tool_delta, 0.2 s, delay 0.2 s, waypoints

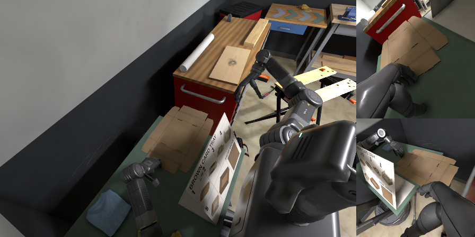R 363 637 674, 16 69 -71, -95 31 8, 96, tips 15 -12 123, 21 106 124, 4 106 125, -13 107 122, -28 104 102. L -143 875 369, 0 100 0, -48 0 -88, 57, tips 15 -11 124, 21 -83 125, 4 -83 125, -12 -83 121, -28 -85 109. Base. Camera 1689, -2 76 65, 100 2 0

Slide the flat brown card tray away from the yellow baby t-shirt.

R495518515489489487500t500500500i500500500r500500500 L502492487500499500512t500509500i500492500m500492500r500491500l500495500 B500500500
